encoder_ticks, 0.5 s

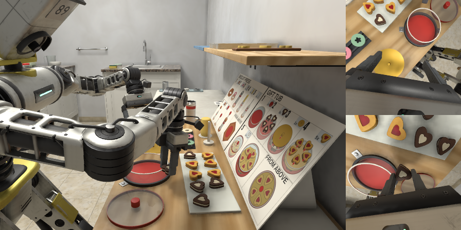R joints 79 16 -78 84 -98 103 39, 450 -43 68, -10 -6 -99, 46 -89 1, 41. L joints 35 71 -27 130 -88 78 -14, 368 213 120, 23 -45 -87, -89 -45 0, 110. Torso joints 339. Base. Camera 424 -673 424, 6 95 -29, 100 -7 0
2947,2227,1159,2999,938,3220,2496,41,2449,2861,1740,3528,1042,2932,1889,110,339,0,0,2048

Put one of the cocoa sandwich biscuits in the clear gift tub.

2978,2178,1078,3177,1006,3162,2704,38,2450,2860,1740,3528,1042,2934,1890,110,338,0,0,2048
